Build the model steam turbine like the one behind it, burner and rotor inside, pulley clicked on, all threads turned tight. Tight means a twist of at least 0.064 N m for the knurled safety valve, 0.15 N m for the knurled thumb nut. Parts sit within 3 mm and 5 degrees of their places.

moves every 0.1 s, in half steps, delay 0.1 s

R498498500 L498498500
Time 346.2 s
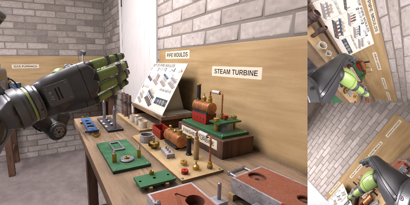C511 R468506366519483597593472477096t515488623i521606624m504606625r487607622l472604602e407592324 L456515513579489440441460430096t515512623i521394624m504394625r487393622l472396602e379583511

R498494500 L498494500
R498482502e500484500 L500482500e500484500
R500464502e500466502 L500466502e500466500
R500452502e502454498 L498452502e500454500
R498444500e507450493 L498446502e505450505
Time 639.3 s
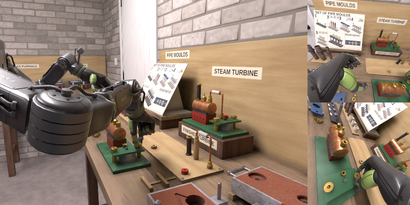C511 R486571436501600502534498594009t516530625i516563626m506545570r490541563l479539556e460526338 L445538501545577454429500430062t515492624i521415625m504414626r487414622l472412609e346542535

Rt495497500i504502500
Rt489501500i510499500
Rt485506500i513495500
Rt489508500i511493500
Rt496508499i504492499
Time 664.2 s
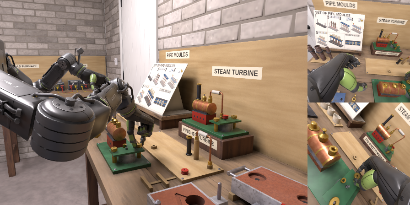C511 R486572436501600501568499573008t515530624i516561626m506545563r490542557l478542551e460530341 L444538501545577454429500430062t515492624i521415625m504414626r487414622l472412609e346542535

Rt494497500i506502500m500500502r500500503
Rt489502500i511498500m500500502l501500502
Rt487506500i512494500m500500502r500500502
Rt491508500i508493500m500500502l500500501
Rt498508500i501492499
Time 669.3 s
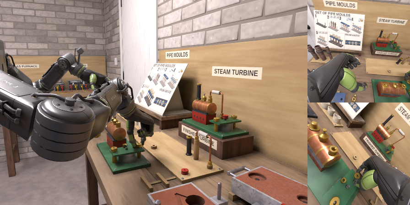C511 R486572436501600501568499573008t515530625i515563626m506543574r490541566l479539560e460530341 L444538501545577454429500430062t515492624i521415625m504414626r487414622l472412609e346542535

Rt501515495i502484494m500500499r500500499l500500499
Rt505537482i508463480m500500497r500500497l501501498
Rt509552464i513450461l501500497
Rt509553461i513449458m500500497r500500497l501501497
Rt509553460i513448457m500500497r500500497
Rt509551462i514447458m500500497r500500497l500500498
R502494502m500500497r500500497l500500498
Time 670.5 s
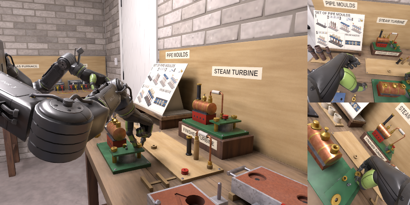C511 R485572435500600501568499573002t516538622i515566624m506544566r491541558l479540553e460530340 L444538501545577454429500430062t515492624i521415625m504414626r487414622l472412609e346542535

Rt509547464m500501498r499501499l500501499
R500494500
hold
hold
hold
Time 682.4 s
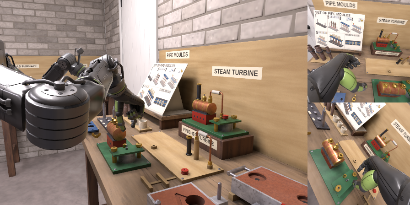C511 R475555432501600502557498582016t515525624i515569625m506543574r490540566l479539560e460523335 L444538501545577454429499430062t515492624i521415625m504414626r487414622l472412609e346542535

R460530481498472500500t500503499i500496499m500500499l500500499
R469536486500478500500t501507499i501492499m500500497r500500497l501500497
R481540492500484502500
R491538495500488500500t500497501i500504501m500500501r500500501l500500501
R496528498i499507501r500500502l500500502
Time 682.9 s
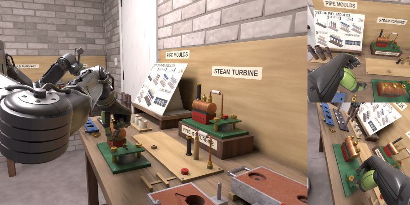C511 R466564427501600501535499594006t516531623i516561624m507543571r490540563l479539557e455526328 L444538501545577454429500430062t515492624i521415625m504414626r487414622l472412609e346542535

R498514498
R498504500r500500501
R498502500
hold
hold
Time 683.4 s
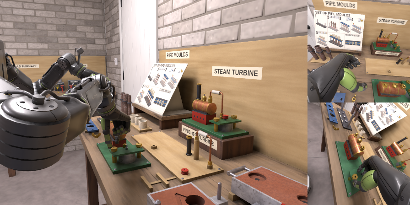C511 R465568427501600501534498594015t515525624i515568625m507543574r490540566l479539559e455527327 L444538501545577454429500430062t515492624i521415625m504414626r487414622l472412609e346542535

hold
R500506498t500501500
R500516498
R498518498
R496512500
R498506500
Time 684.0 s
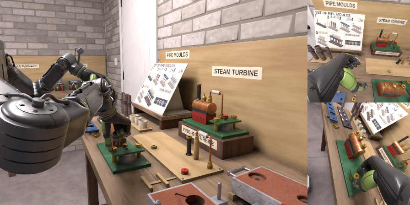C511 R466571427501600501534498594015t515526624i515568625m507543574r490540566l479539559e454529327 L444538501545577454429500430062t515492624i521415625m504414626r487414622l472412609e346542535

hold
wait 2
Rt500504500i500496500
hold
Rt500504500i500496500
Rt500504500i500496500
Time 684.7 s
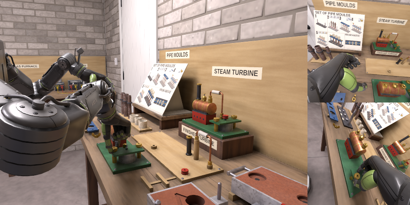C511 R466572427501600501534498594010t515529624i515565625m507543574r490540566l479539559e454529327 L444538501545577454429500430062t515492624i521415625m504414626r487414622l472412609e346542535

Rt500499500i500496500
Ri500495500
Rt500503499i500498499
Rt501508498i501494498m500500498r500501498l500501499
Rt500510498i501492497m500500497r500500497l501500497
Rm500500497r500500497l501500497
Rm500500497r500500497l501500497
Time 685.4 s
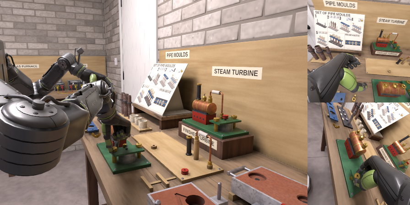C511 R466572427501600501534498594007t515531624i515562625m507543571r490540563l479539557e454529327 L444538501545577454429500430062t515492624i521415625m504414626r487414622l472412609e346542535

Rt501508498m500500497r500500497
Rm500500497r500500497l500500498
hold
Rm500500497r500500497l500501498
hold
hold
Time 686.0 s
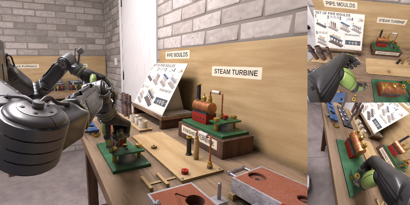C511 R466572427501600501534498594007t515531624i515562625m507544567r490540559l479540553e454529327 L444538501545577454429500430062t515492624i521415625m504414626r487414622l472412609e346542535

Rm500500497r500501498l500501498
hold
hold
Rm500501499r499501499l500501499
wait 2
Rt501504499i501496499m500499502r500499501l500499501
Rt500496500i500504500r501499502l500499502
Rt498495500i501505500m500499503r501499503
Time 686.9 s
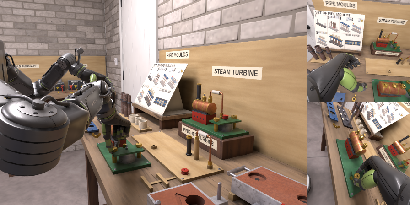C511 R466572427501600501534498594008t515530624i516562625m507544564r490541557l478541551e454529327 L444538501545577454429500430062t515492624i521415625m504414626r487414622l472412609e346542535

Rt494497500i506503500m500500503r500500503l501500502
Rt489502500i511498500
Rt487506500i512494500m500500502r500500502l501499502
Rt491507500i508493500
Rt498508500i501493499m500500502r500500502
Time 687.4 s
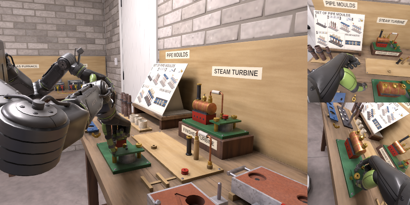C511 R466572427501600501534498594007t503530624i528562625m507543568r491540561l479540554e454529327 L444538501545577454429500430062t515492624i521415625m504414626r487414622l472412609e346542535

Rt505510499i496491498l500500501
Rt508510499i494490497
Rt509506499i496494498
hold
Rt510505499i497495498
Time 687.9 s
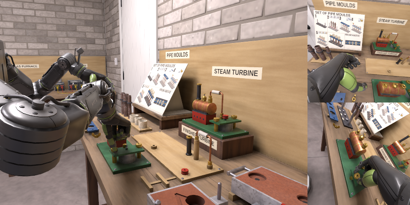C511 R466572427501600502534498594000t503535624i526556625m507544569r490540562l479540555e454529327 L444538501545577454429500430062t515492624i521415625m504414626r487414622l472412609e346542535

Rt510506499i495495498m500500501
Rt511507498i495495497r500499501
Rt511508497i495494497l500500501
R502498498500500498500t511509497i495493497
R502498498
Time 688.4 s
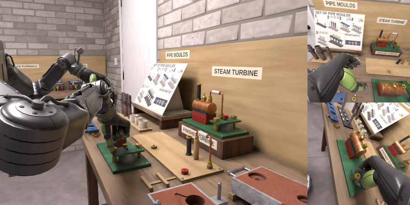C511 R465572427501600502534498594005t510531624i520559625m507544570r491539563l479540556e454529327 L444538501545577454429500430062t515492624i521415625m504414626r487414622l472412609e346542535

Rt508510497
Rt504499499i498503500
Rt503496500i498506501
Rt502496500i498506500
Rt496498500i502503500
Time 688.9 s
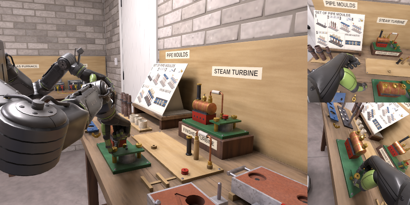C511 R466572427502600502534498594012t516527624i515565625m507544570r491539563l478540556e454529327 L445538501545577454429499430062t515492624i521415625m504414626r487414622l472412609e346542535

Rt490501500i509499500
Rt486505500i513495500
Rt487507500i511493500
Rt495508500i505493499
Rt502509499i498492498
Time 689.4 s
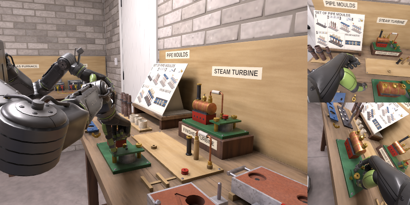C511 R466572427502600502534498594005t501532624i529560625m507544570r491539563l478540556e454529327 L444538501545577454429500430062t515492624i521415625m504414626r487414622l472412609e346542535

Rt508510499i495490497
Rt509507499i495493498
Rt509505500
Rt509505499i496495498
Rt509506499i495495498
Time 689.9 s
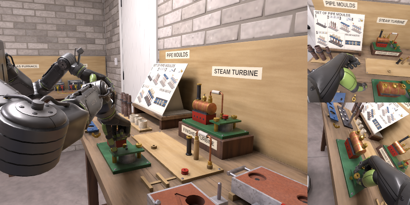C511 R466572427502600502534498594000t504535625i526556625m507544570r491539563l478540556e454529327 L444538501545577454429500430062t515492624i521415625m504414626r487414622l472412609e346542535

Rt510506498i495495497
Rt511507498i495494497
Rt511508497i495493497
Rt511509497i495492497
Rt511509497
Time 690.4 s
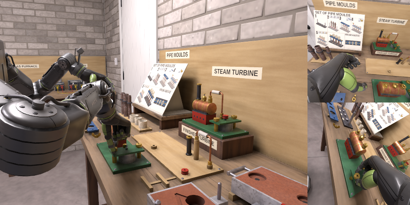C511 R466572427502600502534498594005t508532624i519560625m507544570r491539563l478540556e454529327 L445538501545577454429499430062t515492624i521415625m504414626r487414622l472412609e346542535

Rt508509498i499492498
Rt506505499i500496499
Rt506498500i500503500
Rt506495500i499505500
hold
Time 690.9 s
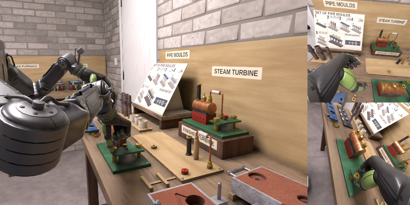C511 R466572427502600502534498594009t514529624i515563625m507544570r491539563l478540556e454529327 L445538501545577454429500430062t515492624i521415625m504414626r487414622l472412609e346542535

Rt500497500
Ri500501500
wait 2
Rt499501500i500501500m499500502r500500502l500500501
Rl500500502
Rt499502500i500498500m499500504r500501503l500499503
Rt500504500i500496500
Rt500504500i500496500m500500502
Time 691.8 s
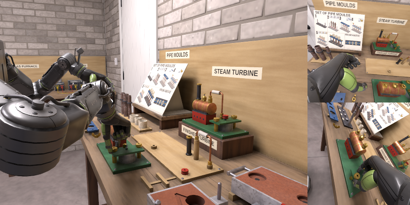C511 R466572427502600502534498594012t515527624i515566625m506543573r491540566l478539559e454529327 L444538501545577454429500430062t515492624i521415625m504414626r487414622l472412609e346542535

Rt500504500i500495500
Rt500499500i500495500
Rt500502499i500497499
Rt503527489i505474488m500500498r499500498l501500498
Rt507547474i510456471m500500497r500500497
Rt509555461i513450458m500500497l501500497
Ri513451459m500500497r500500497
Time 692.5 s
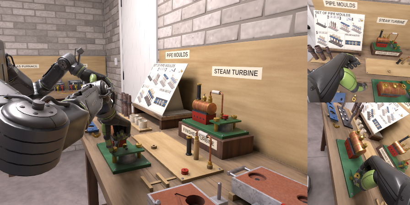C511 R466572427502600502534498594005t515532623i516560625m506544572r490540564l479539558e454529327 L445538501545577454429499430062t515492624i521415625m504414626r487414622l472412609e346542535

Ri513450459m500500497r500500497l501500497
Rm500500497
R500496504t509548464m500500497r500500497l500500498
R500494504m500500497l500500498
hold
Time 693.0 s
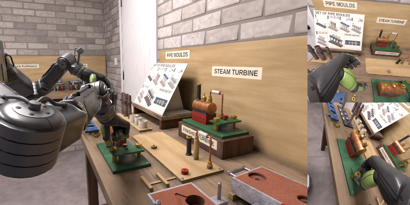C511 R465572426502600501534498594002t515538622i515566624m506544568r491540560l479539554e454529326 L444537500545577454429500430062t515492624i521415625m504414626r487414622l472412609e346542535

R500494504m500500497r500501497l500501498
R500494502
hold
R500494502m500501498r499501499l500501499
hold
R498494502
Rr500502499l500501499
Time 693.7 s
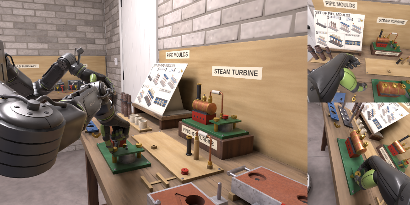C511 R465572425501600501534498594002t516539621i515567624m506545563r490541557l478541551e453529326 L445538501545577454429500430062t515492624i521415625m504414626r487414622l472412609e346542535

hold
hold
R500494502
hold
R498494502
hold
R500494502
R500494502
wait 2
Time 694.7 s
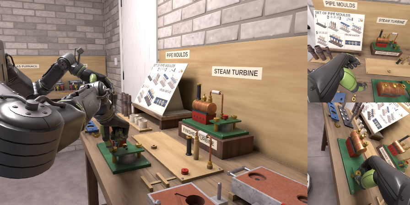C511 R465572425502600502534498594001t515541621i515569624m506545563r490543556l478542550e453529325 L444538501545577454429500430062t515492624i521415625m504414626r487414622l472412609e346542535

R500494500
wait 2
R500494502
R500494502500502500500
R500494502500506500500
R500494502500508500500
R500494502500508500500
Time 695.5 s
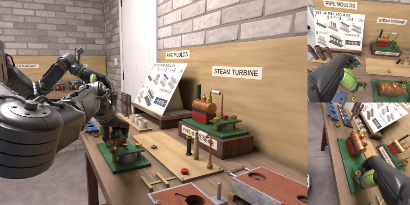C511 R465572425501600502535498594000t515542621i515570624m506545563r490543556l478542550e453529325 L444538501545577454429500430062t515492624i521415625m504414626r487414622l472412609e346542535

R500494502500508498500
R500494502500508498500
R502494502500508500500
R502494502500508500500
R502494502500510500500
